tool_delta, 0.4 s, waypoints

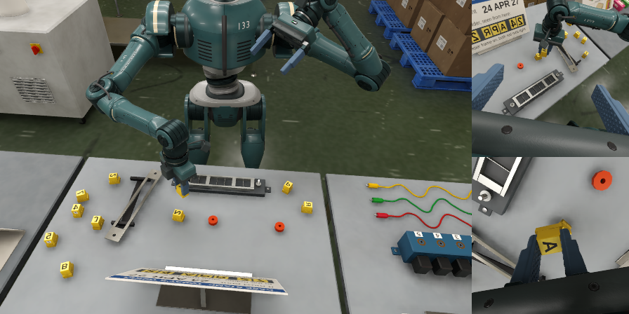R -147 709 577, 0 100 0, 66 0 -75, 25. L 97 393 761, -66 58 -48, -62 -5 78, 110. Base. Camera 822, 1 71 71, 100 -2 0

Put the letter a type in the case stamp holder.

R581488500501501553476 L500500500 B500500500
